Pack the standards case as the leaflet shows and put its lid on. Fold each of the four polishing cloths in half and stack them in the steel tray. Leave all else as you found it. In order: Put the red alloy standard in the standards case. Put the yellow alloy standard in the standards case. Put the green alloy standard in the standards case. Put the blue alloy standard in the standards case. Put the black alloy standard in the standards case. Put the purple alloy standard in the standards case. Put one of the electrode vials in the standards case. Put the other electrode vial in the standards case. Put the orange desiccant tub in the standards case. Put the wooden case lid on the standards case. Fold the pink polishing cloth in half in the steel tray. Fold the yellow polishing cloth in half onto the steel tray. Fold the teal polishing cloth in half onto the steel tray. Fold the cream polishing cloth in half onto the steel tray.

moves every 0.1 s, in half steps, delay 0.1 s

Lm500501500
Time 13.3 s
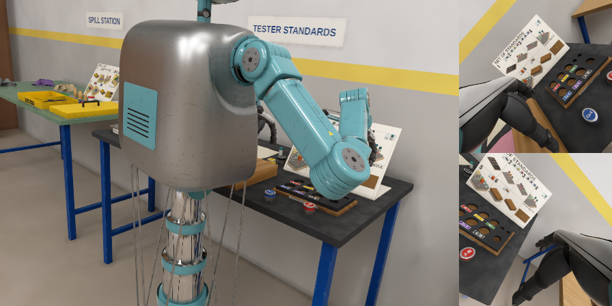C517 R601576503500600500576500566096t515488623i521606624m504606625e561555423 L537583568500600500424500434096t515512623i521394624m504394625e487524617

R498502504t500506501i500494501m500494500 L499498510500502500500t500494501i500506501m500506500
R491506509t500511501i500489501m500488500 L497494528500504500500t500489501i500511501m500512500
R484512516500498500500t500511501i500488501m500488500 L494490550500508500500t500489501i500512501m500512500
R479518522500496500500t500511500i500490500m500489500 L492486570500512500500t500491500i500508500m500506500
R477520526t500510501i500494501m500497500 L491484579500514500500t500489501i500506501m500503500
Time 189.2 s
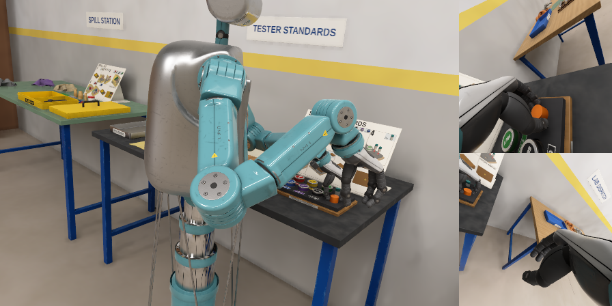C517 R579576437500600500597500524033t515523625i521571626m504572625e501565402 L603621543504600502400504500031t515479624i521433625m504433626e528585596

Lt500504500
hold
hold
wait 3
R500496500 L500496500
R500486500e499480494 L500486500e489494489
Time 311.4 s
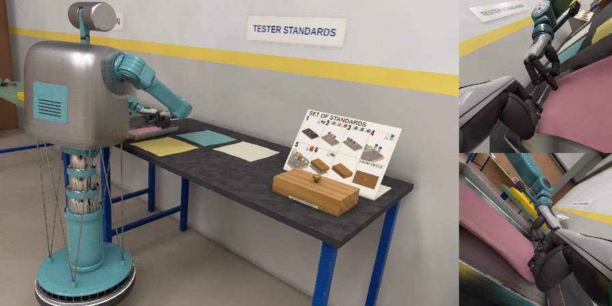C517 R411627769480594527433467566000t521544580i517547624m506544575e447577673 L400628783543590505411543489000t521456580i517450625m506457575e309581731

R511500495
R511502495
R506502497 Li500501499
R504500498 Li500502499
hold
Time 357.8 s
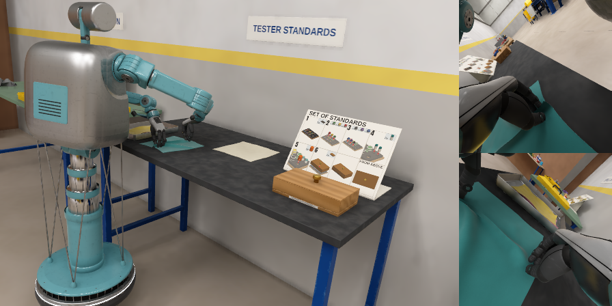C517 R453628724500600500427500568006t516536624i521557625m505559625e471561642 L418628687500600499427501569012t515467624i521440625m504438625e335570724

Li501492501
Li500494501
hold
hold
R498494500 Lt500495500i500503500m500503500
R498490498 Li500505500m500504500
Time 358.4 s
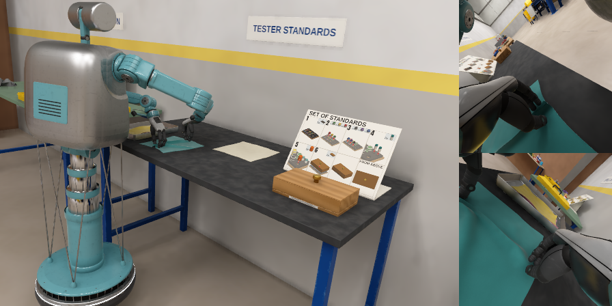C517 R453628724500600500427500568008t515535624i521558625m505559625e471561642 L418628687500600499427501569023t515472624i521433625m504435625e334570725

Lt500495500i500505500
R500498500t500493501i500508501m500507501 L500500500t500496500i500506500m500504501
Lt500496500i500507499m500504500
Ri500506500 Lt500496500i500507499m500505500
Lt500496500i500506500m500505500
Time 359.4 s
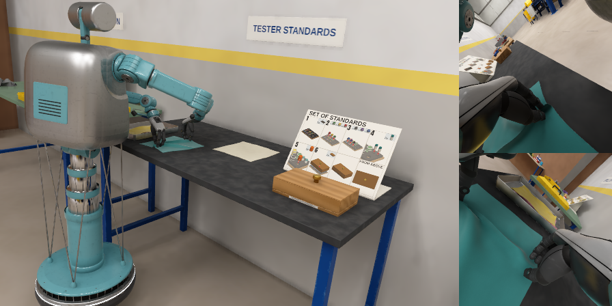C517 R452627724500600500427500568022t515528624i521565625m504566626e472560641 L419628687501600499427501569002t515463626i522445627m504446627e335570725

R498500498t500493500i500508500m500507499 Lt500491497i499506498m500504498
R496500496t500487500i500513500m500513500 Lt502480493i498512495m501507496
R496500496 Lt503471488i497517492m501510494
R496502498 Lt503468486i498520491m501511494
R498502498 Li496519491
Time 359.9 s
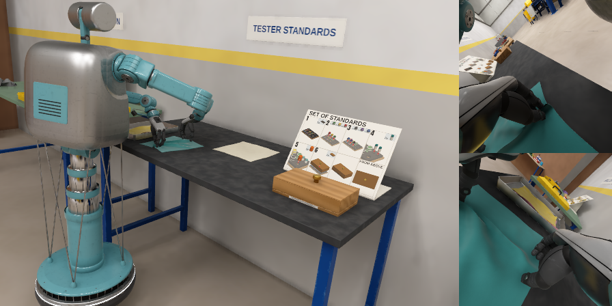C517 R452627723500600500427500568045t515517625i521577625m504577625e472560640 L419628687501600499427501569000t516463625i525448626m504448627e335570725

hold
hold
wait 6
R500502500
R500506500
R500508500 L500502500
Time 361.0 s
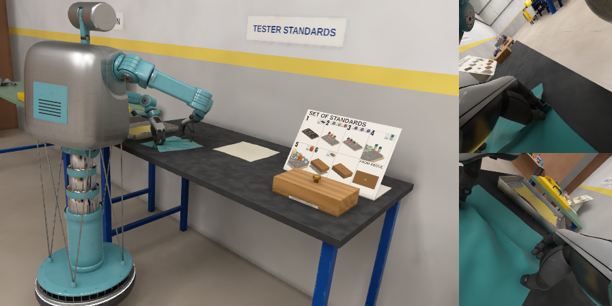C517 R452627723500600500427500568048t515515624i521578625m504578625e472560640 L419628687500600499427501569000t515462625i522448626m504448626e335570725

R500506500
R500504500
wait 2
Rt500507500i500495500m500494500
Rt500512500i500489500m500489500
Rt500512500i500488500m500488500
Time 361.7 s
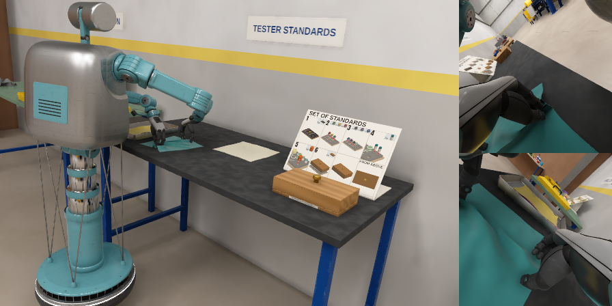C517 R452628723500600500427500568046t515516625i521577625m504578625e472561640 L419628687500600499427501569000t515462625i522448626m504448626e335570725

Rt500506499i500497499m500497499
Rt501516496i500491498m500494498
Rt502525492i500486496m500492497
Rt502525492i500485496m500491498
Ri500490496m500493498
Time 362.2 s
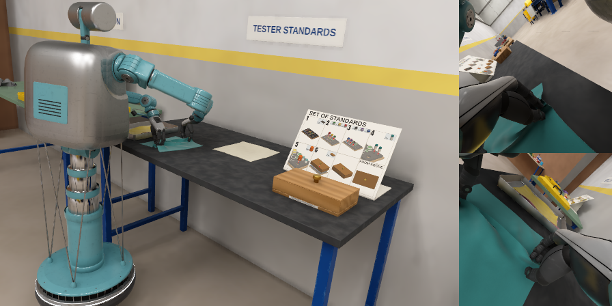C517 R452628723500600500427500568012t516536622i521562624m504566624e472561640 L419628687500600499427501569000t515462625i522448626m504448626e335570725

Rt501507498i500494498
Rt500502500i500497500m500498500
Rt499498501i500499500m500500501
Rt499496502i500500501
Rt499495502m500500501
Rt499494502i500502501m500501501
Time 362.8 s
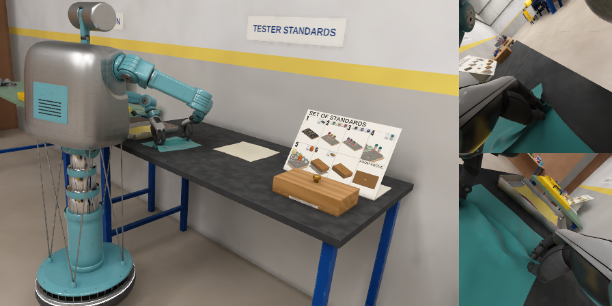C517 R452628723500600500427500568003t516541621i521558623m504561624e472561640 L419628687500600499427501569000t515462625i522448626m504448626e335570725

Rt499495502i500502501
hold
Rt500491502i500506502m500505502
Rt500501501i500498501m500498501
R500500500
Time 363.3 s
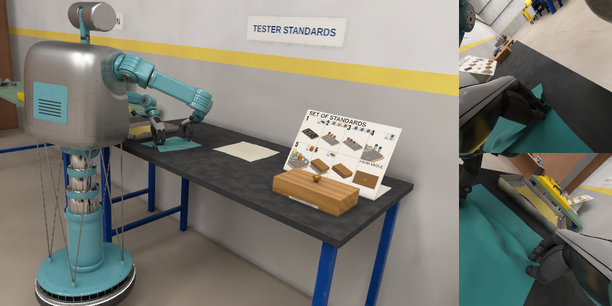C517 R452628723500600500427500568013t515533624i521561625m504563625e472561640 L419628687500600499427501569000t515462625i522448626m504448626e335570725

Ri500495500m500496500
Rt500505500i500494500m500495500
Rt500504500i500494500m500495500
Rt500504500i500493499m500495500
Rt500504500i500492499m500495500
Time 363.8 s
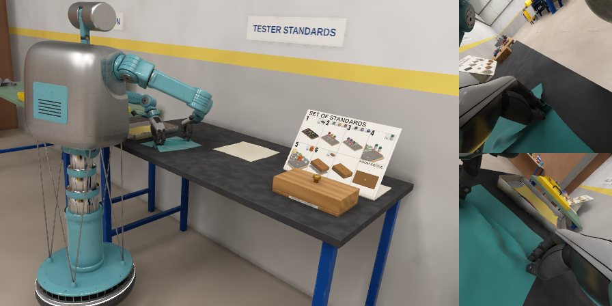C517 R451628723500600500427500568003t515538624i521556626m504556625e472561640 L418628687501600499427501569000t515462625i522448626m504448626e335570725

Rt500505500i500492498m500495500
Rt500507499i500493498m500494499
Rt500506499i499496499m500498499
Rt501514495i498490497m500494497
Rt502524490i497483493m500491495
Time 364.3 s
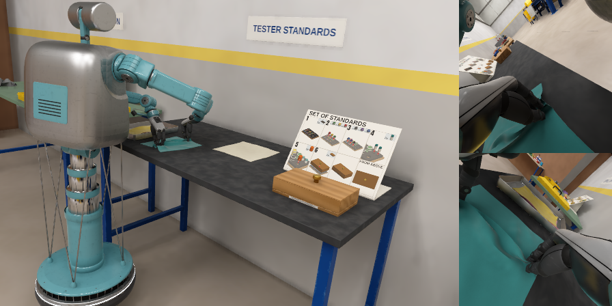C517 R451628723500600500427500568000t515539626i522553626m504555627e472561640 L418628687501600499427501569000t515462625i522448626m504448626e335570725

Rt503530486i497479490m501488494
hold
hold
Ri497480491
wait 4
Rm499490495
hold
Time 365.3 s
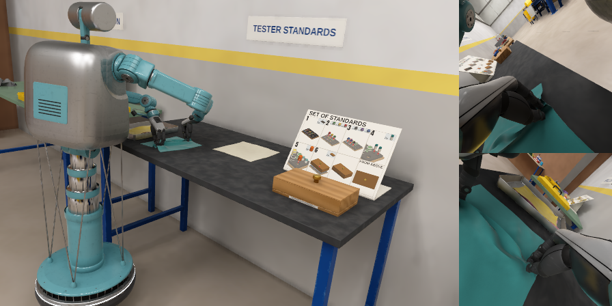C517 R452628723500600500427500568000t515539625i521551626m506554626e472561640 L419628687500600499427501569000t515462625i522448626m504448626e335570725

hold
hold
R502496500 L500494500
R504486502 L498484500
R504474502e506482499 L498474498
R502466502 L498468498
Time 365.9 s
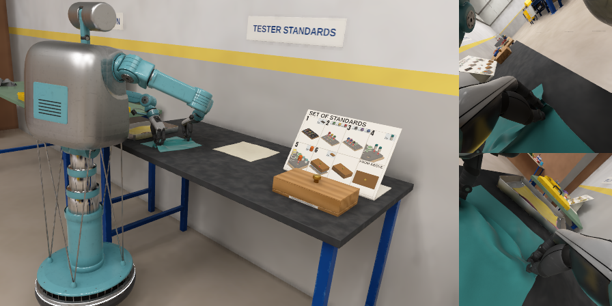C517 R452627723500600500427500568000t515539625i521551626m504554626e472560640 L418626687500600499427501569000t515462625i522448626m504448627e334569725

R502464502 L498464496
R502464502 L498464498
R502464502 L498464498e502476514
R502464502 L498464500
R500464500 L498464500
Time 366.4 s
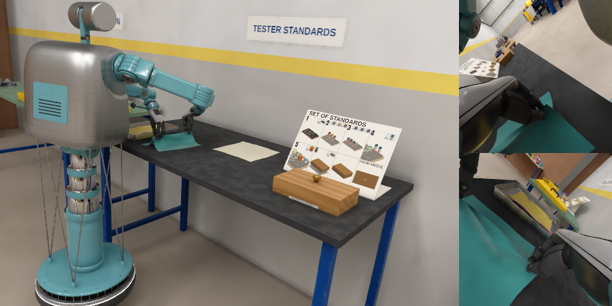C517 R452617723500600500427500568000t515539625i521552626m504554626e473556640 L418617686501600500427501569000t515462625i522448626m504447627e335564728

R500464502 L500464498
R502464500 L500464498
R502464500 L500464500
R500464502 L500464502
R500464504 L500466502
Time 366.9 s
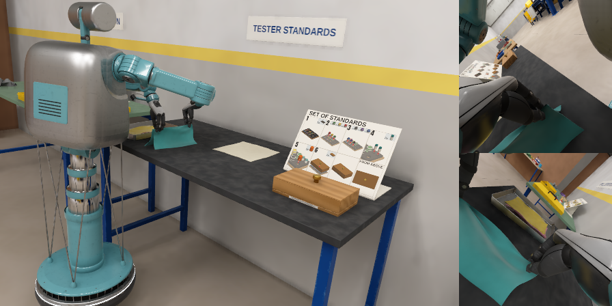C517 R452607723500600500427500568000t515539625i521552626m504554626e475552639 L418607686501600499427501569000t515462625i522448626m504447627e335559731

R497466510500498500500 L498468504500498500500
R494468513 L497468510
R490470519500496500500 L494470513500496500500e494470515
R489472523500494500500 L494472515500494500500e494460519
R489476523 L494474515e494468515
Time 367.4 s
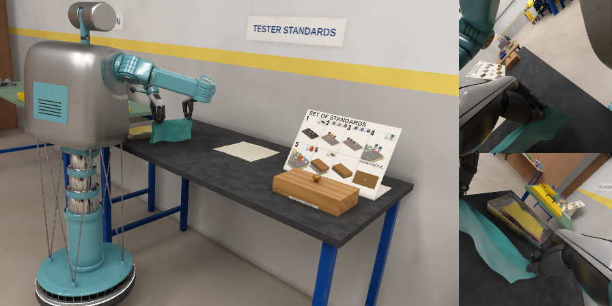C517 R451598726500600500426500567000t515539625i521552626m504554626e475550641 L417598688501600500426501567000t515462625i522448626m504447627e335554733

R492480519500496500500 L496478514500496502500
R494482515 L497484510
R495488509 L497490506500498500500
R497494506
L500498500
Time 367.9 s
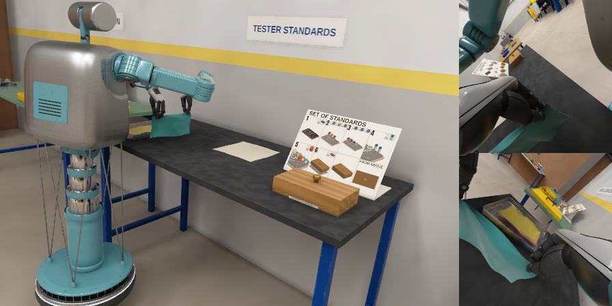C517 R449593730500600500424500565000t515539625i521551626m504554626e474550647 L416593692500600500424500565000t515462625i522448626m504447627e333549736

hold
hold
hold
hold
hold
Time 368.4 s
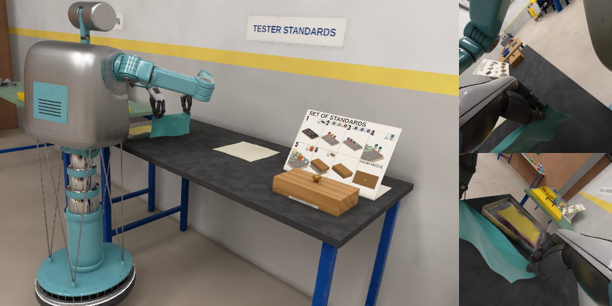C517 R448593731500600500424500565000t515539625i521551626m504554626e474550647 L416593692500600500424501565000t515462625i522448626m504447627e333549736

hold
hold
hold
hold
hold
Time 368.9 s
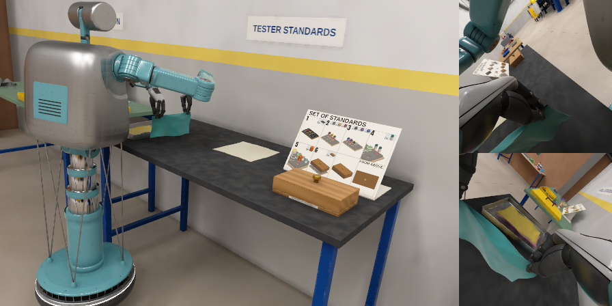C517 R448593731500600500424500565000t515539625i521551626m504554626e474550647 L416593692500600500424501565000t515462625i522448626m504447627e333549736

hold
hold
hold
hold
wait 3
R495500507502498496500 L495500507498498498500
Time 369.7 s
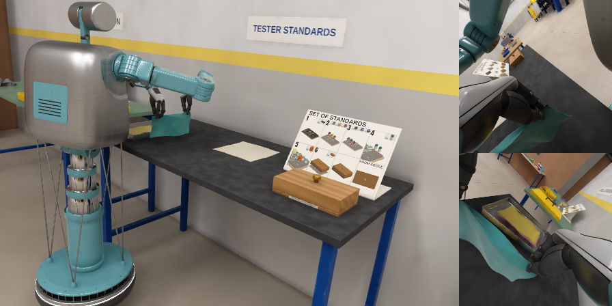C517 R449593731500600500424500565000t515539625i521551626m504554626e474550647 L416593692500600500424501565000t515462625i522448626m504447627e333549736

R488500517503496492500 L490500515496498498500
R479500528501496490500 L483502524494496495500
R474502535499496490500 L480502530495496493500e463502524
R473502539497496490500e486496549 L478502534495496493500e459500525
R473502539499496488500 L478500534495496493500e457506521
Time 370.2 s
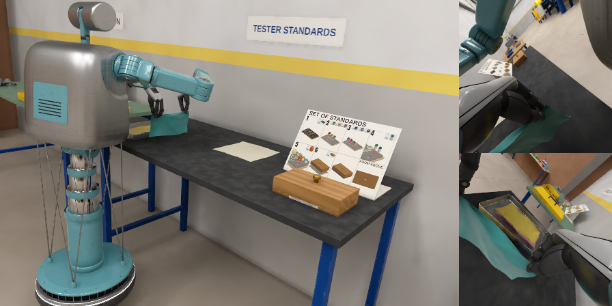C517 R445593736506600501422505563000t515539625i521551626m504554626e472550653 L413593697504600497422505563000t515462625i522448626m504447627e327550740

R472502537499496488500 L478502532493496493500e458516515
R472502535499496490500 L476502532493496493500e456516515
R472502533501496490500 L474502533495498493500
R472502533501496488500 L474504531495498493500
R472502533499498490500 L474504531495498493500
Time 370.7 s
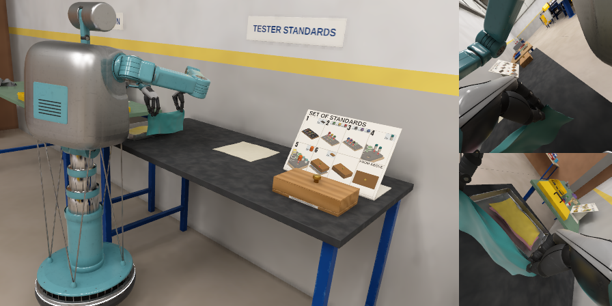C517 R437594746516599500421513559000t515539625i521552626m504554626e468549665 L407593706511599491421514560000t515462625i522448626m504447627e316553744

R472504533497498494500 L472504531495498493500
R472510531496500496500 L473508527
R473514527496500496500 L475512523498500498500
R473514523 L475514521
R473514523 L471516523
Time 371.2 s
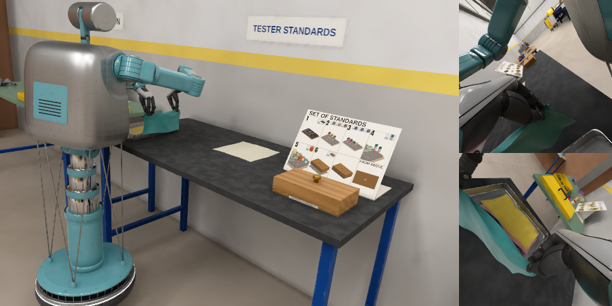C517 R430596754523597497421520558000t515539625i521552626m504554626e461549676 L401595713516598488421520558000t515462625i522448626m504447627e305557746

R471512523 L469512523
R469510525 L467510522
R471508523 L469508521
R476506519 L474506519
R482504514 L482504514
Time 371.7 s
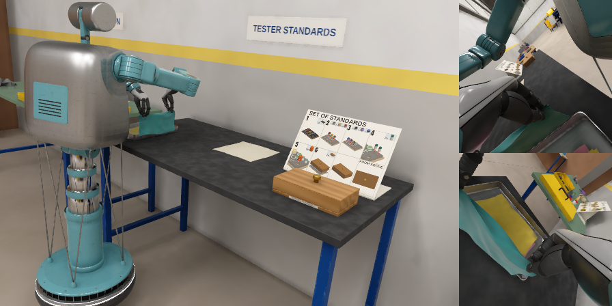C517 R422599760523597497421520558000t515539625i521552626m504554626e455551683 L392598719516598488421520558000t515462625i522448626m504447627e296559747

R487504509 L487504509
R493502505 Le492496501
hold
L500500500
hold
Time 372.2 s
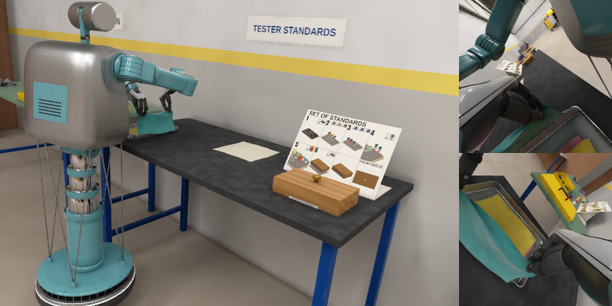C517 R419599762523597497421520558000t515539625i521552626m504554626e452551685 L389599722516598488421520558000t515462625i522448626m504447627e293559747

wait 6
R496504504 L496504504
R491508509 L489508509
R484514512 L483512512
R478516516 L478516514
R478518518 L476518517
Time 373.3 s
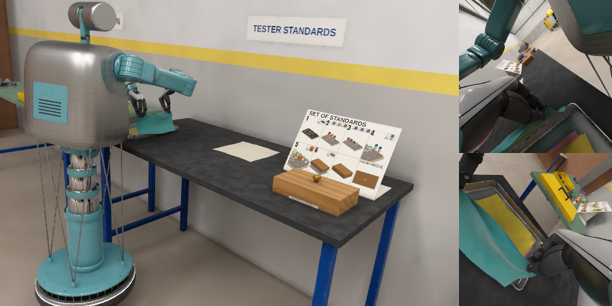C517 R417601764523597497421520558000t515539625i521552626m504554626e450552687 L387601723516598488421520558000t515462625i522448626m504447627e291560747

R478518518 L476518517
R478518518 L476518517
R476518517 L476518515
R476518517 L476520515
R478520518 L478520518
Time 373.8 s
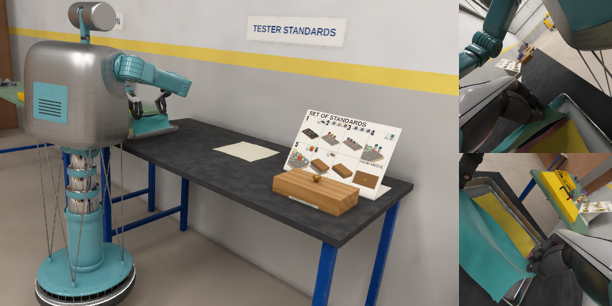C517 R410606768523597497421520558000t515539625i521552626m504554626e444554691 L381605728516598488421520558000t515462625i522448626m504447627e285562746

R480520518 L478520518
R480520516 L478520516
R478520516 L478520514
R480522516 L478520516e482502498
R478520518 L478520518e482500498
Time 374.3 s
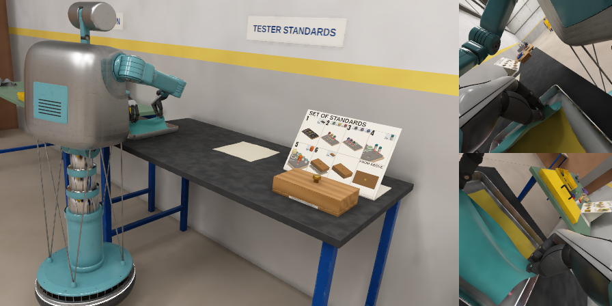C517 R404611773523597497421520558000t515539625i521552626m504554626e436555695 L375611732516598488421520558000t515462625i522448626m504447627e280564744

R478518518 L478520518
R478518518 L476518517
R478518518 L476516515
R478514518 L478514516
R482510514 L480512514
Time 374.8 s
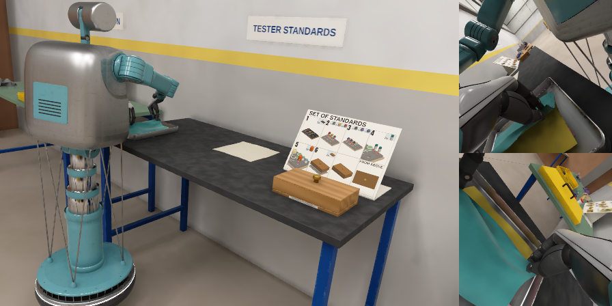C517 R398617777523597497421520558000t515539625i521552626m504554626e426557699 L369616737516598488421520558000t515462625i522448626m504447627e275565743

R487508511 L485510508
R491506507 L491506505
R495504506 L496504504
hold
hold
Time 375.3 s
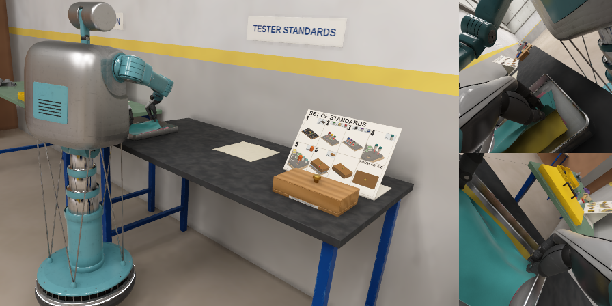C517 R395619780523597497421520558000t515539625i521552626m504554626e420556701 L366618739516598488421520558000t515462625i522448626m504447627e273566742

hold
hold
R500500502t503526489i498483493m501492496 L498500500t503472488i497516492m500509494
R498502502t502511495i499495497m501500498 L496502502t502487495i498505497m500500497
R496502504t501494498i499511500m500509499e496492504 L496502504t501504498i499488500m500490499
R496502504t500488499i498514499m500512499e496490504 L496502504t500511499i499485500m501488499
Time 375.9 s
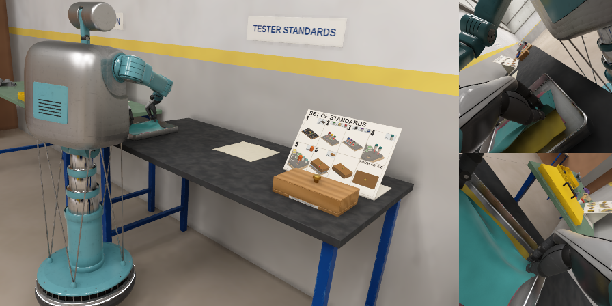C517 R395619780523597497421520558000t515539625i522552626m504555625e420556702 L365619740516598488421520558001t515461625i522446626m503445626e273566742

Rt500486500i499516499m500512500e496494500 Lt501514500i499487500m501488500
R498500500t500490501i500509500m500506501 Lt500510501i500494500m500494500
Rt500497500i500503500 Lt500504500
Rm500499500 Li500501500
Ri500499500 Lt500499500
L500498500
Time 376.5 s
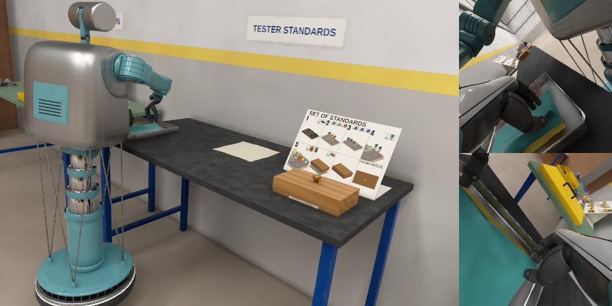C517 R394619781523597497421520558025t515527624i521567625m504567625e419555702 L365619740516598488421520558025t515473624i521433626m504433625e273566742

R500492500502500500500 L500492500
R500484500502500502500 L500484500
R500474500502500504500 L500474500502500502500
R500468500504500504500 L500468500504500504500
R502466498504500504500e531484493 L504466498505500507500
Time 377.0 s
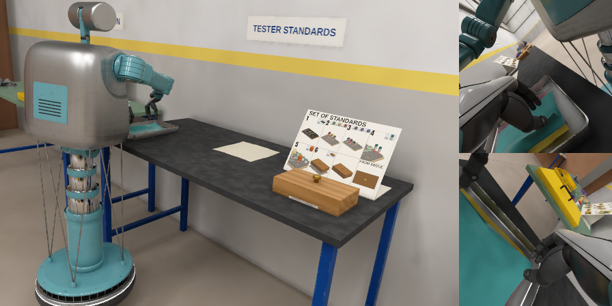C517 R394615781521598499421518558024t515527624i521567625m504566625e421554702 L364615740515598489421519558024t515473624i521434626m504433625e272564742

R507468495503500506500 L506466497505500507500
R511468491505500509500 L511468491505500507500
R513470489507500509500 L514470487505500509500
R515474490505500509500 L516474488505500509500e519474514
R515478490505500507500 L513478491505500507500
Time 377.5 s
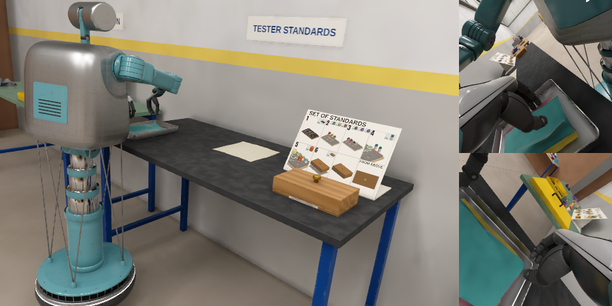C517 R396606779515599504420510559024t515527624i521567625m504566625e432552699 L367606738508599494420510559024t515473624i521434626m504433625e275559745

R511482493504500504500 L511482493504500504500
R507488495502500504500 L507488495502500504500
L502494498
hold
R500500500
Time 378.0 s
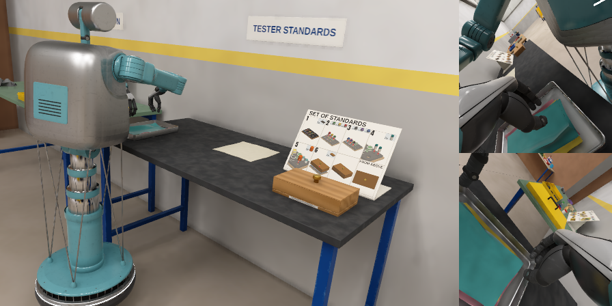C517 R398603778511599506420505559024t515527624i521567625m504566625e437552696 L369603737504600496419506559024t515473624i521434626m504433625e278555748

hold
hold
R516500488502500502500t500494500i500506500m500507500
R531500471t500488500i500512500m500512500
R553500456502502504500t500483500i500517500m500517500 L502500498
R567502445501504506500
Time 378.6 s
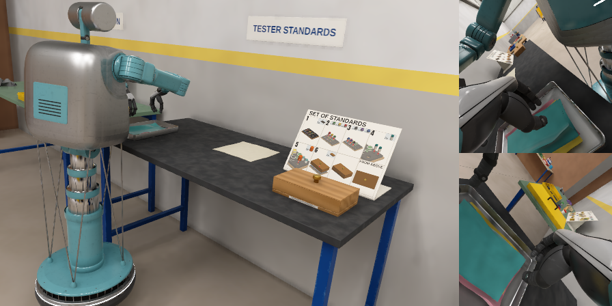C517 R403603774510599507419504559040t515520624i521575625m504575625e442553693 L369603737504600496419506559024t515473624i521434626m504433625e278555748

R573502440501504508500
R573502440501502508500i500502500e565504429
R571502440501502506500
R571502440501504506500
R573500440501504508500
